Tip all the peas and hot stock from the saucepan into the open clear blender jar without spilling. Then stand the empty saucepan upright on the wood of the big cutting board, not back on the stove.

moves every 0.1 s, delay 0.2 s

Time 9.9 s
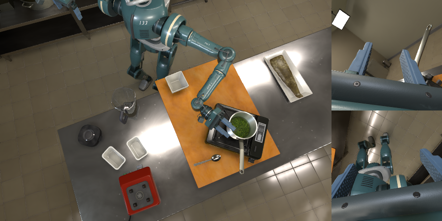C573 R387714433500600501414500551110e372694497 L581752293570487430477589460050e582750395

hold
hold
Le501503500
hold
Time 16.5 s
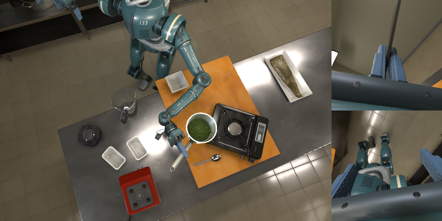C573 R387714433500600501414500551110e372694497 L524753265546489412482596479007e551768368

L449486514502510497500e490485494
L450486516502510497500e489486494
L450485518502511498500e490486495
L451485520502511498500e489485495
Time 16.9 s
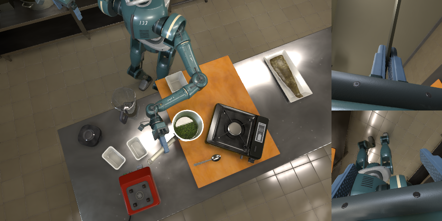C573 R387714433500600501414500551110e372694497 L501747271532489406479596482007e546763365

L451484521502511497500e488483495
L452485522502510497500e485485494
L451484523501511498500e482486495
L451484523501511498500e483485496
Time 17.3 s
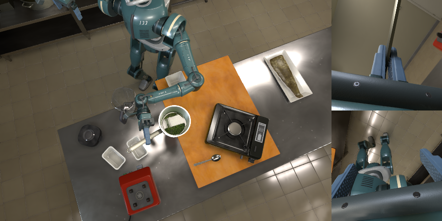C573 R387714433500600501414500551110e372694497 L480741280517489402476596485007e540757363

L453484523501511497500e481486496
L453484525501511497500e480483497
L454485526501511498500e481476499
L453485528501511499500e480469501
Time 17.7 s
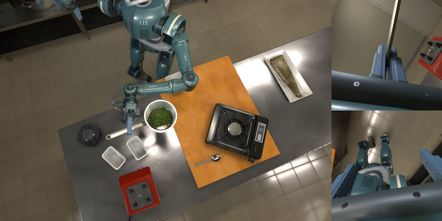C573 R387714433500600501414500551110e372694497 L459735290502489401474596489007e532752361

L455486528501510499500e479466503
L456486530501510499500e478466505
L457486531501510499500e478476505
L456486532501511500500e477485504
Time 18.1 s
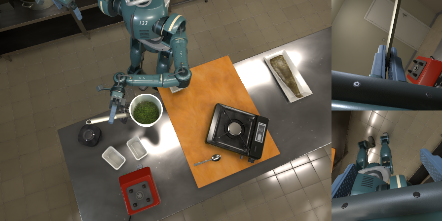C573 R387714433500600501414500551110e372694497 L439729303487488402469595493007e522741361

L456486533500511501500
L458487533500511501500
L459488535500511501500
L460488536500510502500
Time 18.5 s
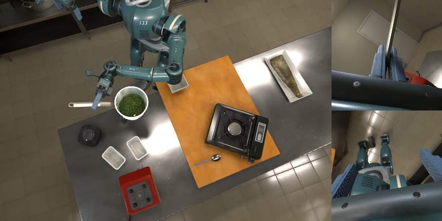C573 R387714433500600501414500551110e372694497 L420723317472487405463593498007e511734362

L460487538500510503500
L461487538500510503500
L461488538499511503500
L462488537499511503500
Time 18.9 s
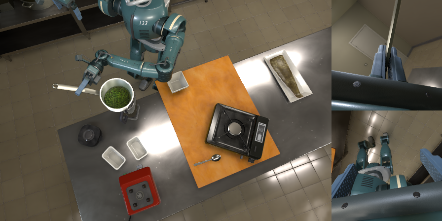C573 R387714433500600501414500551110e372694497 L402718333459484410455589505007e499732365

L465489535500510503500
L468489533500509503500
L474491527499508501500
L480493521499506500500
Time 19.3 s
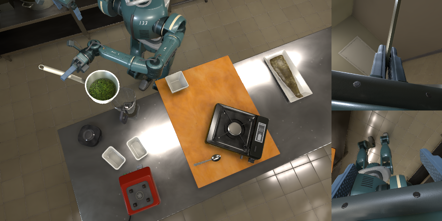C573 R387714433500600501414500551110e372694497 L387714348447480417449585512007e488731369

L488494513499504500500
L493496509
L497498504
L500499501498500496500
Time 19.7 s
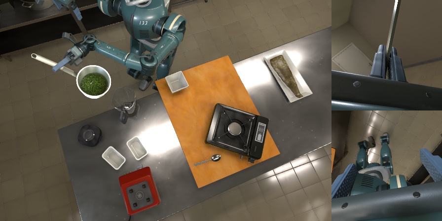C573 R387714433500600501414500551110e372694497 L379711357442477422446582516007e481731372

hold
hold
L500498500499500497500
hold
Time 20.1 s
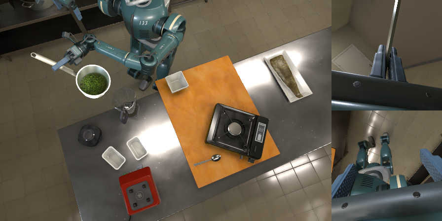C573 R387714433500600501414500551110e372694497 L378711357441477422447583515007e480731373

hold
L500499501499500497500
hold
hold
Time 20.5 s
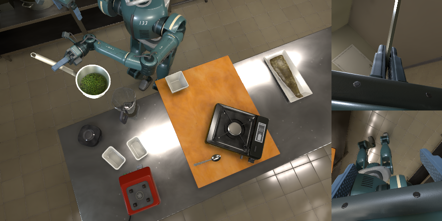C573 R387714433500600501414500551110e372694497 L378711357441477422447583515007e481731373

hold
L500499500
hold
hold
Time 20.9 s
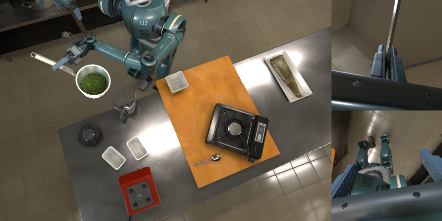C573 R387714433500600501414500551110e372694497 L378711357441477422447584515007e480731373

hold
hold
hold
hold
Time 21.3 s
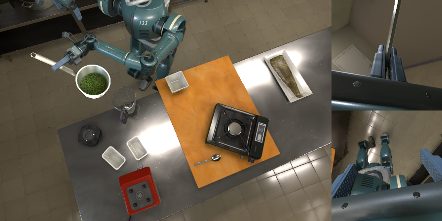C573 R387714433500600501414500551110e372694497 L378711357441477422447584515007e480731373

hold
hold
hold
hold
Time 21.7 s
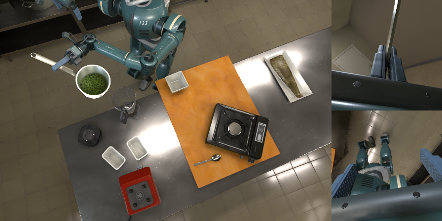C573 R387714433500600501414500551110e372694497 L378711357441477422447584515007e481731373

hold
hold
hold
hold
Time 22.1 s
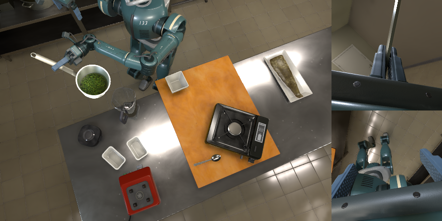C573 R387714433500600501414500551110e372694497 L378711357441477422447584515007e481731373

hold
hold
hold
hold
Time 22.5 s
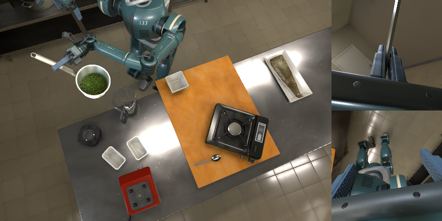C573 R387714433500600501414500551110e372694497 L378711357441477422447584515007e481731373

hold
hold
hold
hold
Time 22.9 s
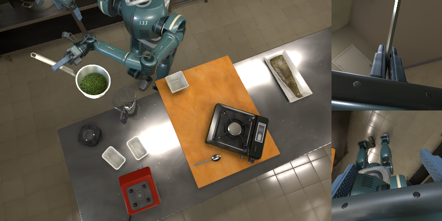C573 R387714433500600501414500551110e372694497 L378711357441477422447584515007e481731373

hold
hold
hold
hold
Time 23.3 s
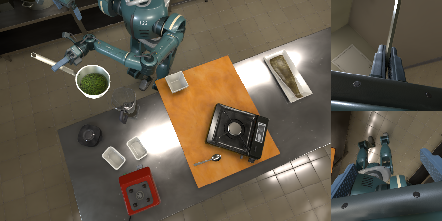C573 R387714433500600501414500551110e372694497 L378711357441477422447584515007e481731373

hold
hold
hold
hold
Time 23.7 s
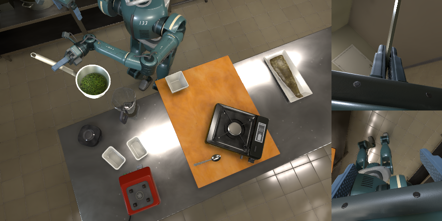C573 R387714433500600501414500551110e372694497 L378711357441477422447584515007e481731373

hold
hold
hold
hold
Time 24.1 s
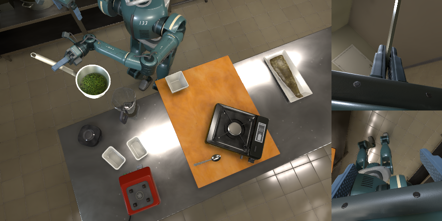C573 R387714433500600501414500551110e372694497 L378711357441477422447584515007e481731373

hold
hold
hold
hold
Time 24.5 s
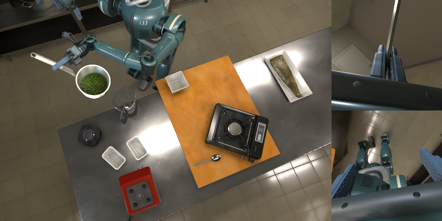C573 R387714433500600501414500551110e372694497 L378711357441477422447584515007e481731373

hold
hold
hold
hold
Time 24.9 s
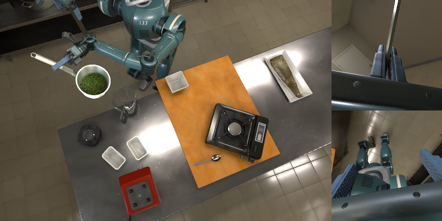C573 R387714433500600501414500551110e372694497 L378711357441477422447584515007e481731373

hold
hold
hold
hold
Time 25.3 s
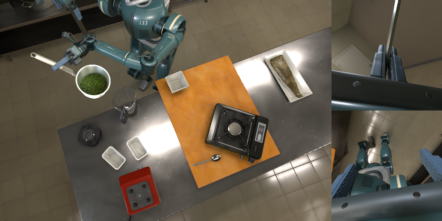C573 R387714433500600501414500551110e372694497 L378711357441477422447584515007e481731373

hold
hold
hold
hold
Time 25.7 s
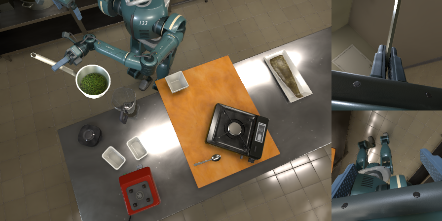C573 R387714433500600501414500551110e372694497 L378711357441477422447584515007e481731373

hold
hold
hold
hold
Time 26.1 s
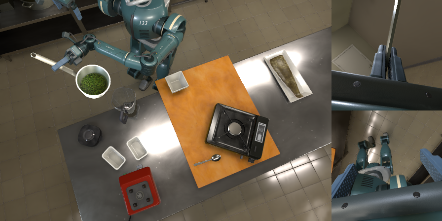C573 R387714433500600501414500551110e372694497 L378711357441477422447584515007e481731373

hold
hold
hold
hold
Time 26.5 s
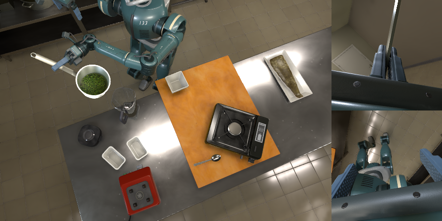C573 R387714433500600501414500551110e372694497 L378711357441477422447584515007e481731373

hold
hold
hold
hold
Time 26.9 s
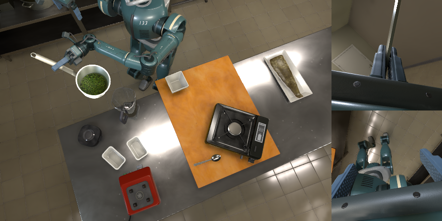C573 R387714433500600501414500551110e372694497 L378711357441477422447584515007e481731373

hold
hold
hold
hold
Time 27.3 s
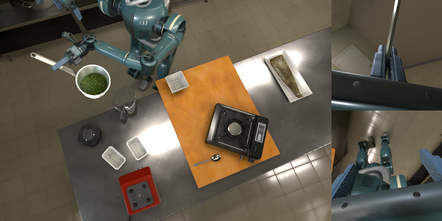C573 R387714433500600501414500551110e372694497 L378711357441477422447584515007e481731373

hold
hold
hold
hold
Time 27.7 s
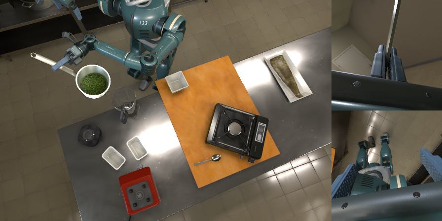C573 R387714433500600501414500551110e372694497 L378711357441477422447584515007e481731373

hold
hold
hold
L503499500499500499500
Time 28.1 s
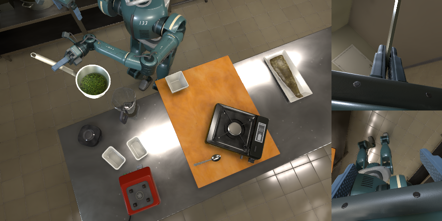C573 R387714433500600501414500551110e372694497 L378711357441477422447584515007e481731373

L508499499500501501500
L515497497501501504500
L522494495502501508500
L530491493503501511500
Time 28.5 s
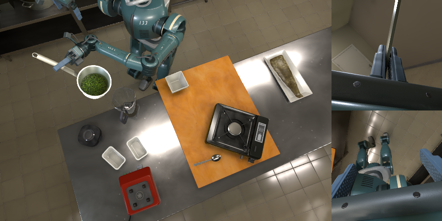C573 R387714433500600501414500551110e372694497 L381711357441476423444581516007e482731372

L535489492504501514500
L536488492504501515500
L534488493505502515500
L533488492505502516500
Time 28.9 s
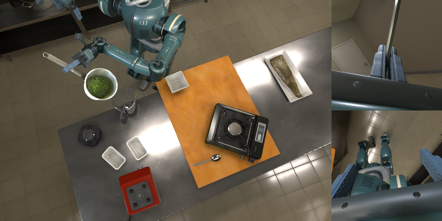C573 R387714433500600501414500551110e372694497 L394708353446469422429566523007e491735367

L533488492505501516500
L532490492505501516500
L532492492505501516500
L529494492504501515500
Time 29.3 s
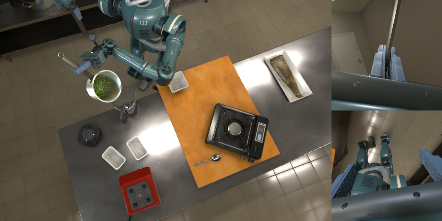C573 R387714433500600501414500551110e372694497 L409704350453463420415544530007e500739363

L527495492504501513500
L524497492504501512500
L523498493504501512500
L522499493504501512500e513509498
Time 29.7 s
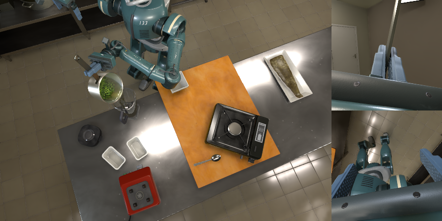C573 R387714433500600501414500551110e372694497 L421702346460459418408521534007e508744360

L522500492505501512500e512507499
L521500492505501512500e512507499
L521501493504501512500e512509499
L520501493504500512500e512507499
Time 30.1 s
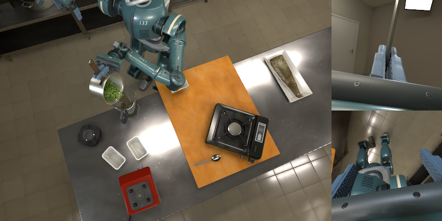C573 R387714433500600501414500551110e372694497 L431702342466458416407501537007e514748360

L519502493504500511500e509507500
L517502494504501510500e509509500
L516503494504501509500e511507500
L516502493504500509500
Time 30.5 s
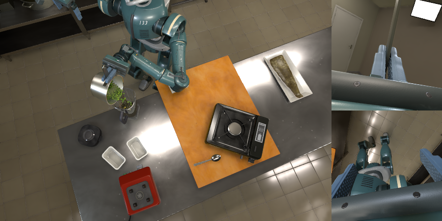C573 R387714433500600501414500551110e371694497 L439703339472458414409484537007e519752359

L515502494503500509500
L514503494503501509500
L515503494504501509500
L515503494504501509500
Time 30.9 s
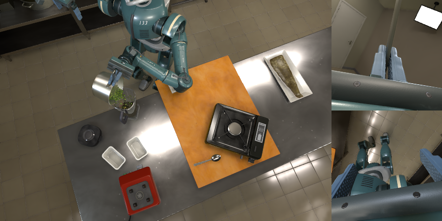C573 R387714433500600501414500551110e372694497 L446705337476459412412471537007e524755359

L515503494504500509500
L514505493504500508500
L514505493503500508500
L514505494503501509500
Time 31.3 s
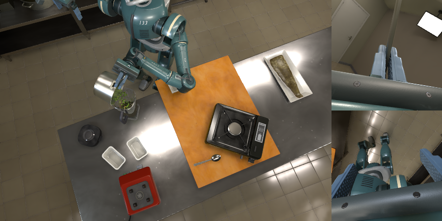C573 R387714433500600501414500551110e372694497 L452707334480462410416459536007e528758360

L515505494504501509500
L515506493504501509500
L515507493504500509500
L514507493504500508500
